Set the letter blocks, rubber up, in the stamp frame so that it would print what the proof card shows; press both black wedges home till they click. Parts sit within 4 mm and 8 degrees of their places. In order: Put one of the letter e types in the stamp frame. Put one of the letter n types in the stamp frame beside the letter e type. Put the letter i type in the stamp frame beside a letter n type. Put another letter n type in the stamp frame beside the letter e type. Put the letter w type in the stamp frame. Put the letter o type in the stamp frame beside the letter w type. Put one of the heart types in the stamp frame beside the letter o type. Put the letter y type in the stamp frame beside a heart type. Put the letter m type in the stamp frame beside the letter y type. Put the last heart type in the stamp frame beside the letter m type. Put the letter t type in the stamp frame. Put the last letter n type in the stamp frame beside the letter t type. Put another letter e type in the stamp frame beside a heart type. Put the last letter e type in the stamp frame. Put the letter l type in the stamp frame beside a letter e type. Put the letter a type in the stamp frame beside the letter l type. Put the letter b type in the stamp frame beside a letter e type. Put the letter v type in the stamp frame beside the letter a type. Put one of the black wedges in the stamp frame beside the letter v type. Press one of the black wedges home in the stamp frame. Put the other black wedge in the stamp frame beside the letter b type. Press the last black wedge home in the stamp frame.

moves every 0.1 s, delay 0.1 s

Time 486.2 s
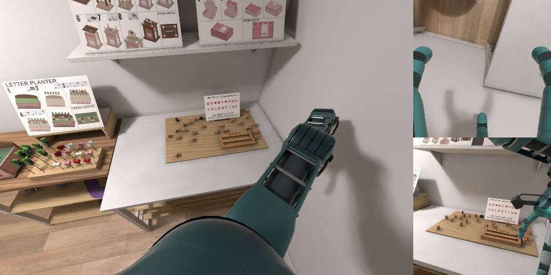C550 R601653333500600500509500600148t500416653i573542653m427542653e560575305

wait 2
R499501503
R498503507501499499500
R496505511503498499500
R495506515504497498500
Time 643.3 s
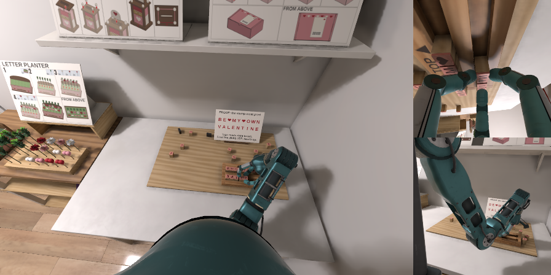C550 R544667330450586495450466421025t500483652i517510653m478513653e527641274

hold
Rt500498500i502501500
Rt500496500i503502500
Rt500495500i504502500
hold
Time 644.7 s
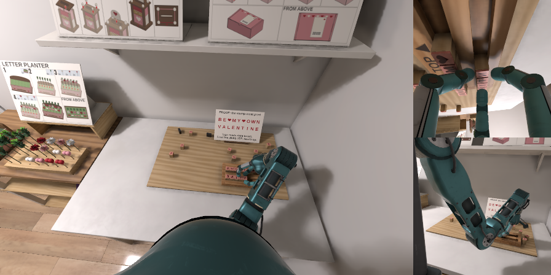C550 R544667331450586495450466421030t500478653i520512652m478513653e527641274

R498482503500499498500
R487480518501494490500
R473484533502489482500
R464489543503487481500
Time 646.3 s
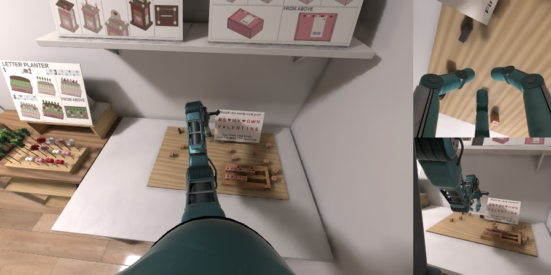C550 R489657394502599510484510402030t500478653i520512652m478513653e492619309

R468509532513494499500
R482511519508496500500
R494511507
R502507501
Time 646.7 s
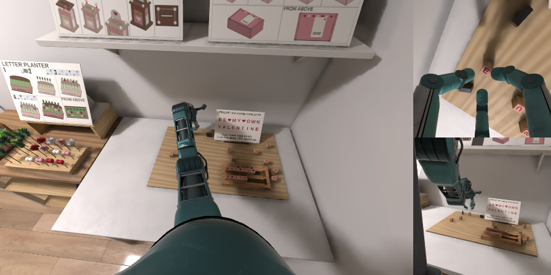C550 R477661405503597523492523403030t500478653i520512652m478513653e488615311

hold
hold
hold
R500509503501500500500t500496500i501501500
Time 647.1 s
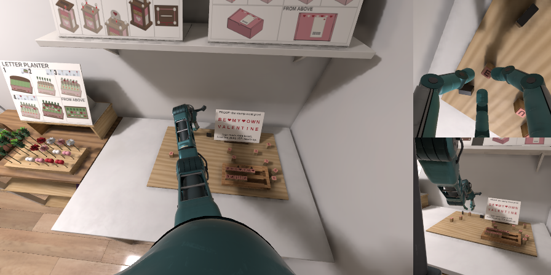C550 R478662405502597523491524403030t500478653i520512652m478513653e488616310

R501516505501499500500
R501518504
R500516503
R500512501
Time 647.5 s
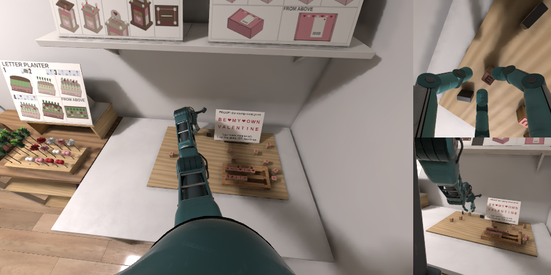C550 R478669407502597524492524403033t500475653i521512652m478513653e488615311

R500507500
hold
hold
hold
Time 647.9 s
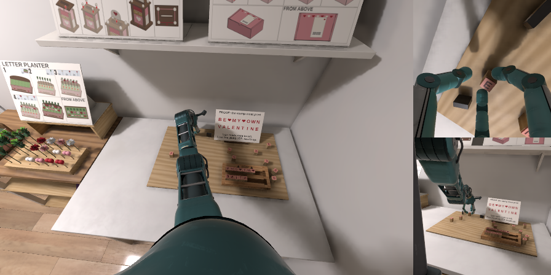C550 R478671407502597524492524403034t500475653i521512653m478513653e488615311

Ri497498501m503498501
hold
Ri497498500m504498500
Ri496497499m505497499
hold
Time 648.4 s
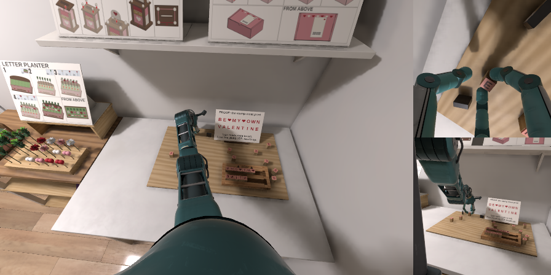C550 R478671407502597524492524403027t500475653i518510653m483510653e488615311

hold
Ri496498499m503498499
Ri495497499m504498498
Rm505497498
Ri495497498m506496497
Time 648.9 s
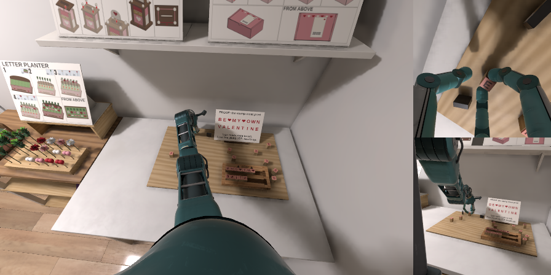C550 R478671407502597524492524403026t500475653i517510653m483510653e488615311

Ri494497497m507496497
hold
R500499500
R500492500
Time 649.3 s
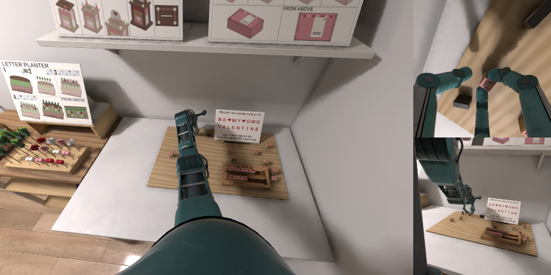C550 R478671407502597524492524403025t500475653i516509653m484509653e488615311

R501482499499500500500
R507470495497503501500
R516463490494508502500
R530466481491514502500
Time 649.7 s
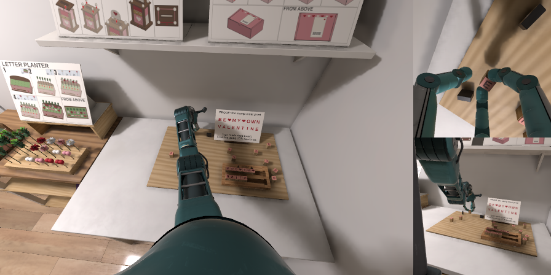C550 R480662406502598522489522403025t500475653i516509653m484509653e489615312

R542473473488519502500
R549481467488522503500
R551487466490524502500
R551492464492525501500
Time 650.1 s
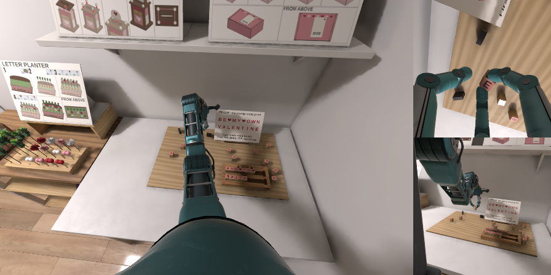C550 R498651393501600506461507408025t500475653i516509653m484509653e496617311

R551494464493526501500
R551497463495527500500
R551498463496527499500
R551500462496528498500
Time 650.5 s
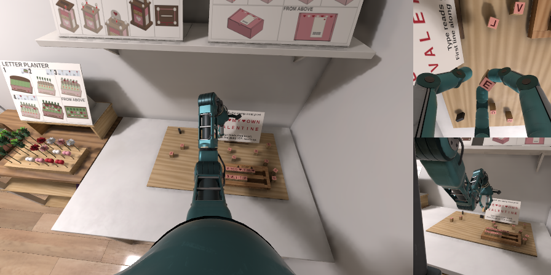C550 R519649378501600498430500429025t500475653i516509653m484509653e505622307

R551501462497529498500
R550502461498528496500
R549504460498528494500
R548506461498527492500
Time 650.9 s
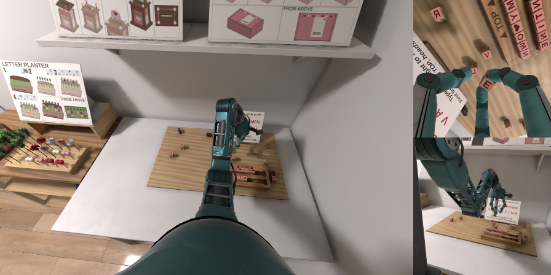C550 R541649361503600495407501463025t500475653i516509653m484509653e513627301

R548508461497526490500
R546513460495524487500
R541518463494520485500
R525524475495512489500
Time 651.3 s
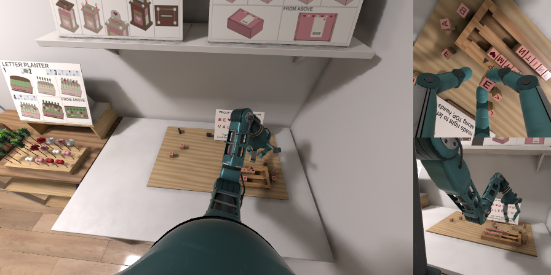C550 R561653344516598487401516499025t500475653i516509653m484509653e518632295

R508527489497505494500
R500521497
R498513499
R499506500
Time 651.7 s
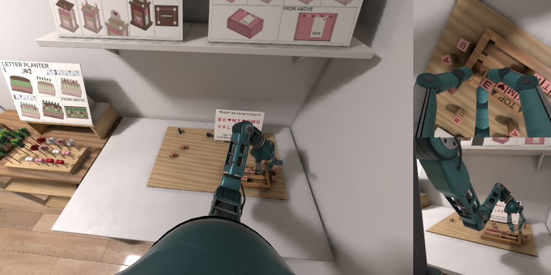C550 R565663339522596482403523506025t500475653i516509653m484509653e517635291

hold
hold
R500500500
R499502500
R499503501501500501500
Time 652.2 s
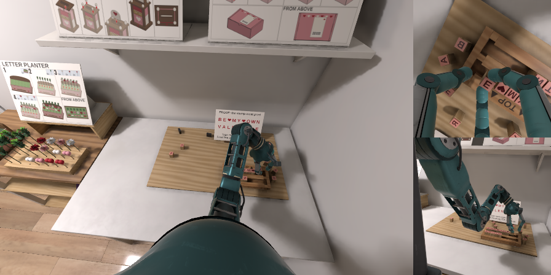C550 R565664339522596482403524506025t500475653i516509653m484509653e516635291

R499503501
R500503500501500501500
R500503500
R500502501502500500500
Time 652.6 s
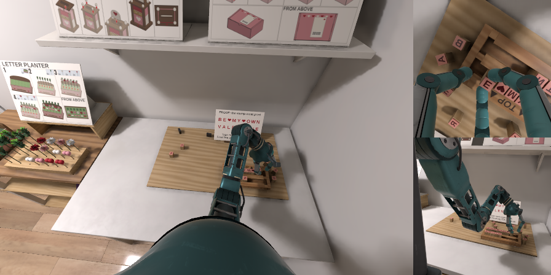C550 R564665339521596484403522506025t500475653i516509653m484509653e516635290

R499502500505500499500
R499504497507500499500
R498505496507500500500
R497504498506500500500
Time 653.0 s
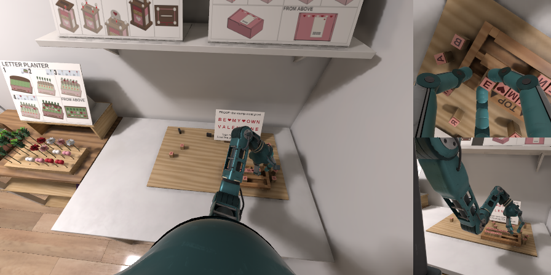C550 R564667339522597491403522507025t500475653i516509653m484509653e516638286

R498503499
hold
hold
Ri498499499m498501500
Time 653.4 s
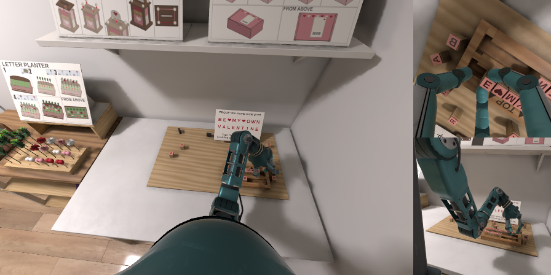C550 R563668339522597495403522508025t500475653i516509653m484509653e515639284

Ri503502500m497502500
hold
Ri503502499m497502499
Ri503502500m498501500
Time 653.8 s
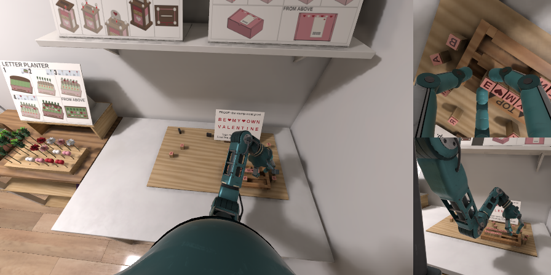C550 R563668339522597495403522508029t500475653i519511653m481511653e515639285

Ri501501500
hold
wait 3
R500492500
R502484503501500500500
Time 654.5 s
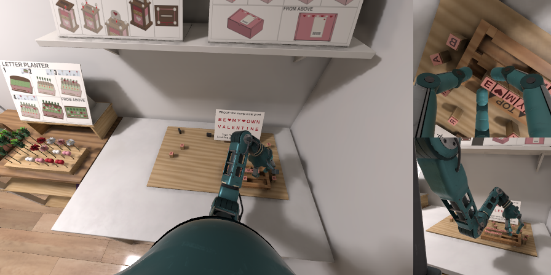C550 R563668339522597494403522508032t500475653i520512653m480512653e515639285

R512482520505503504500
R523485538510506509500
R530489548513507511500
R531493550516507511500
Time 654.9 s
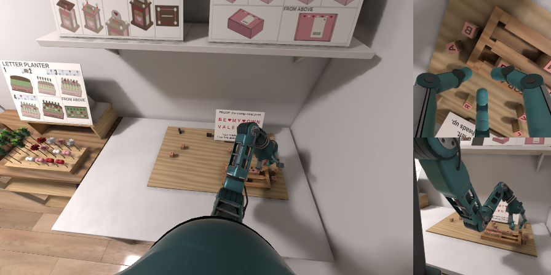C550 R571660353512599505402510517032t500475653i520512653m480512653e524629296

R531495551519508511500
R530498549522510511500
R528501545524511512500
R524504539523511511500
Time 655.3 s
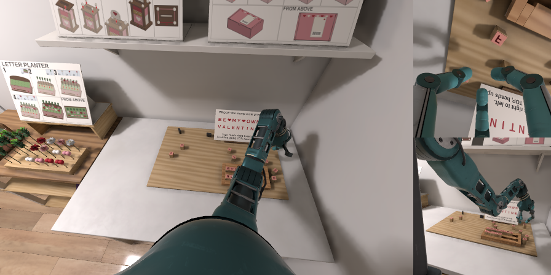C550 R582659372499595530405490529032t500475653i520512653m480512653e536615304

R514507523515508507500
R505509508
R500507501
hold
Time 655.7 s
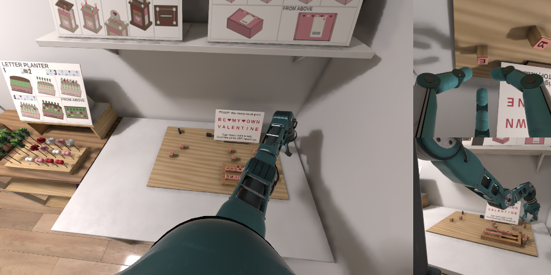C550 R587662381494589546409476534032t500475653i520512653m480512653e540611304

hold
hold
R499507503501499500500i502501500m498501500
R498514507501497500500
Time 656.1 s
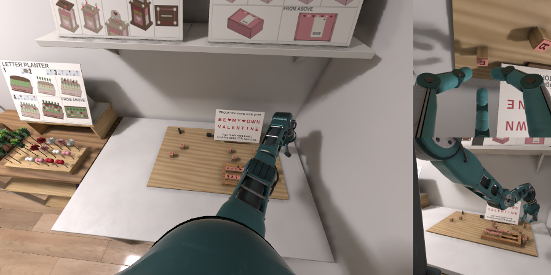C550 R587663381495588546409476534032t500475653i520512653m480512653e540611304

R498516507
R499515505
R500511502
R501506501
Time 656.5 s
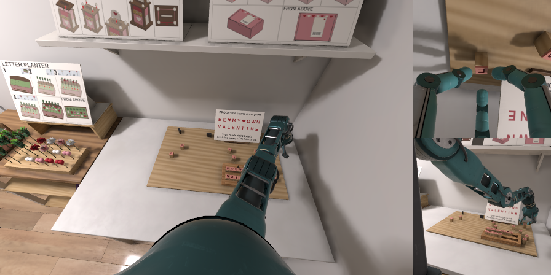C550 R587669383493588547408476531034t500475653i522513653m478513653e540609306

R500503500
hold
hold
Rt500505500i497498501
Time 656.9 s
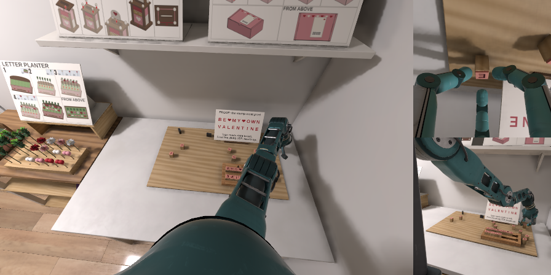C550 R587670384493588547408476532034t500475653i522513653m478513653e540608306

hold
Rt500506500i496498500
Rt500504500i495497499
hold
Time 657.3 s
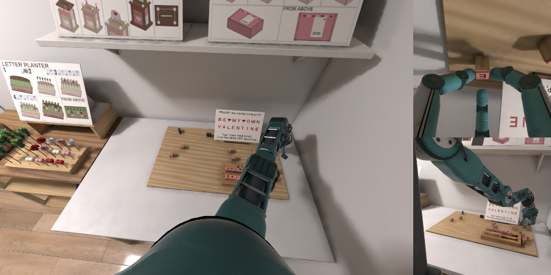C550 R587670384493588547408476532028t500481653i518511653m478513653e540608306

Ri496498499
Rt500503499i495497499
Rt500504498i494497498
Rt500506497i493496497
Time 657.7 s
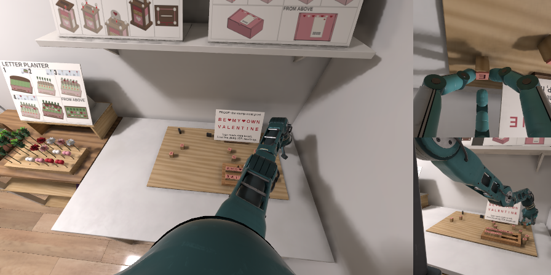C550 R587670384493588547408476532026t500481653i517510653m478513653e540608306

hold
Rt500507497
hold
hold
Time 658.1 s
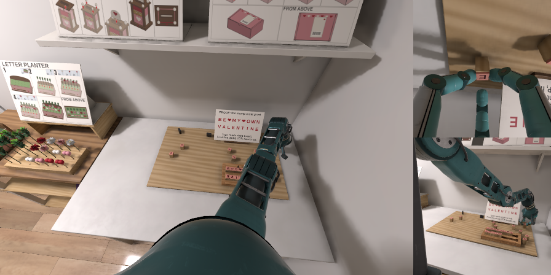C550 R587670384493588547408476532025t500482652i517510653m478513653e540608306

R500496500e500495500
R500490500e500489500
R500482499e500482500
R500476499e500479500
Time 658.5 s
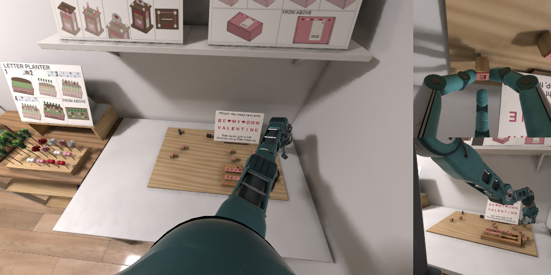C550 R587670383493588547408476532025t500482652i517510653m478513653e540610306

R500472500e500478500
R500474500e500479500
R500478500e500479500
R500480500e500479500
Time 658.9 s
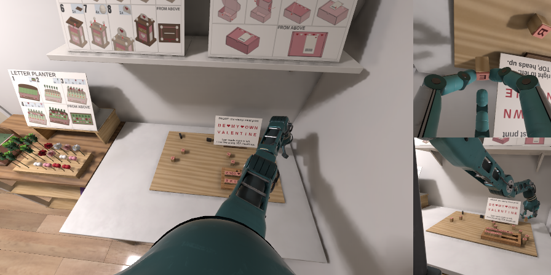C550 R587669383493588547408476532025t500482652i517510653m478513653e540609306

R500479500e500479500
R500479500e500479500
R500479500e500479500
R500480500e500479500
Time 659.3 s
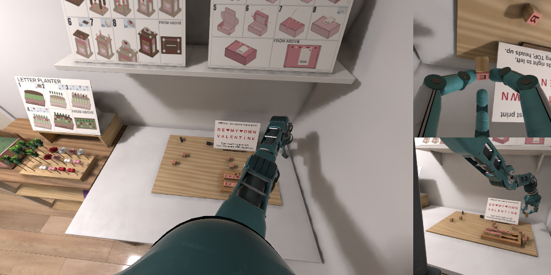C550 R587669384493588547408476532025t500482652i517510653m478513653e540609306

R500482500e500479500
R500487500e500479501
hold
hold
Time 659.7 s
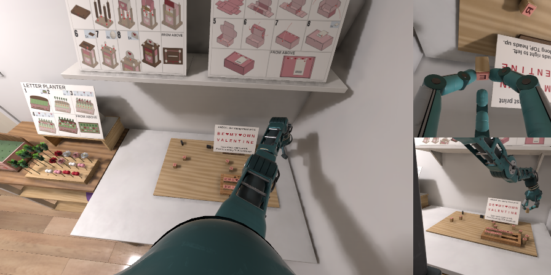C550 R587671384493588547408476532025t500482652i517510653m478513653e540608306

hold
R500499500
hold
R499500498499502501500
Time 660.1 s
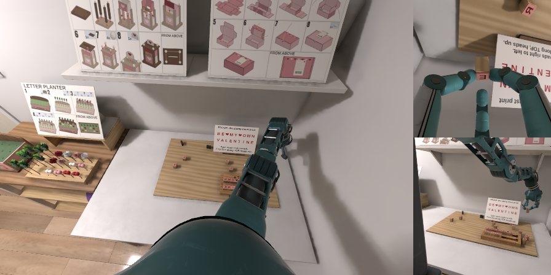C550 R587671383493588547408476532025t500482652i517510653m478513653e540609306

R497502494498512505500
R494505488497523511500
R490507482496535515500
R488508478495544516500
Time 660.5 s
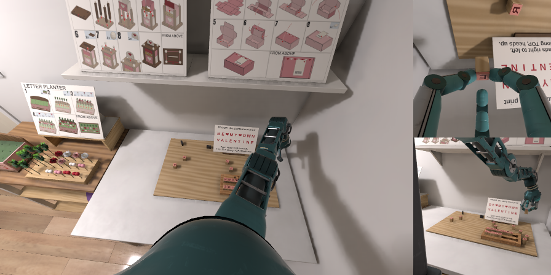C550 R584673377497589545434465566025t500482652i517510653m478513653e540607307

R487509476494548515500
R488509476494549514500
R488509478495550513500
R488510478495551512500
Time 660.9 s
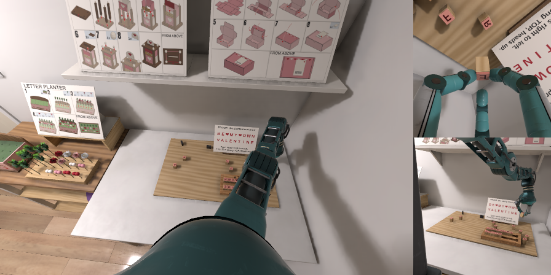C550 R580677369508592538494463593025t500482652i517510653m478513653e541606307

R489510479495551511500
R490509480496550510500
R491508480496550511500
R491509480496550511500
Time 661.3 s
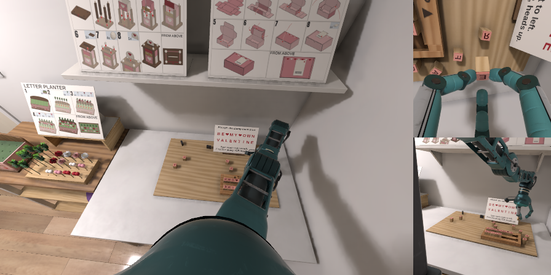C550 R575681358516597520571475566025t500482652i517510653m478513653e542608305

R491508481495551511500
R491507480495551511500
R490504478494550511500
R489503474494550510500
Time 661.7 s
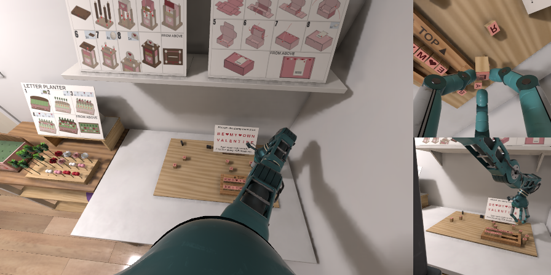C550 R571684350510599503599490508025t500482652i517510653m478513653e543616298

R486501470493549508500
R483501466490546506500
R477502460484538501500
R473506458479527497500
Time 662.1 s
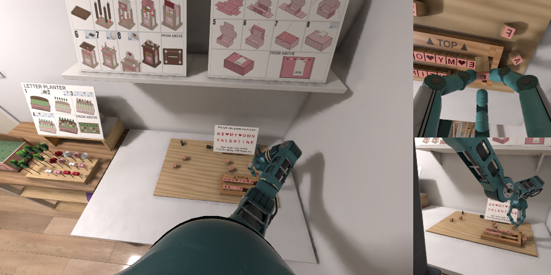C550 R563685336499599484584492446025t500482652i517510653m478513653e536632285

R478515470482509497500
R487522486489495499500
R493520496495493500500
R498513499
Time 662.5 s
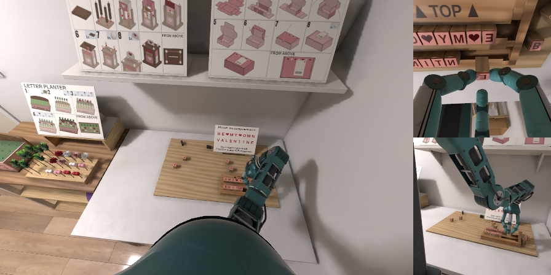C550 R557692326501594467582480446025t500482652i517510653m478513653e531635283

hold
hold
R499500500
hold
